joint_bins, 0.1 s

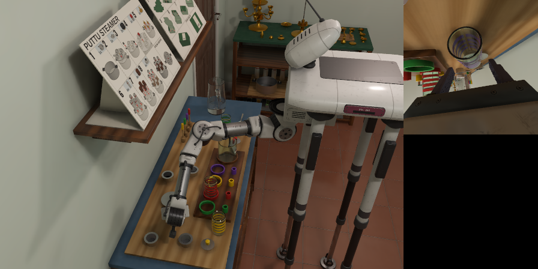R joints -21 98 -122 76 92 -109 -19, 656 316 860, 25 -72 -65, 94 33 -1, 80. Torso joints 652. Base. Camera 277 1387 2113, 18 -78 -60, -98 -21 -2

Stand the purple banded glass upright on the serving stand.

126 123 126 124 126 130 129 185 128 128 128 128
